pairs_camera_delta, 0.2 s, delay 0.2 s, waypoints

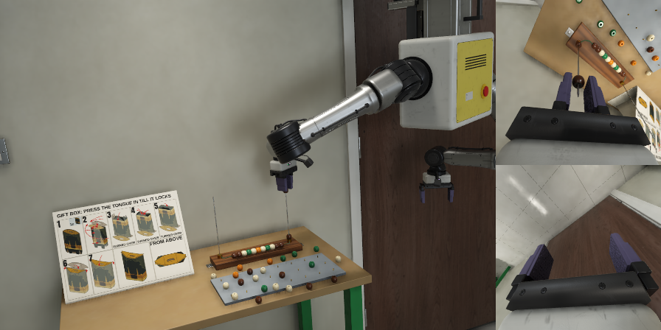R 748 133 1911, 9 97 24, -99 5 16, 94. L 135 78 1743, 9 97 24, -65 24 -72, 23. Base. Camera 1503, -9 -97 -24

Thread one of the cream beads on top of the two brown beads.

R: position x=-1 y=-1 z=+0 rotation rx=+0.0 ry=-0.3 rz=-0.3 | L: position x=+6 y=+0 z=-4 rotation rx=-0.1 ry=-0.9 rz=-0.1 grip=+11 | base forward=+0 left=+0 turn_left=-0.1
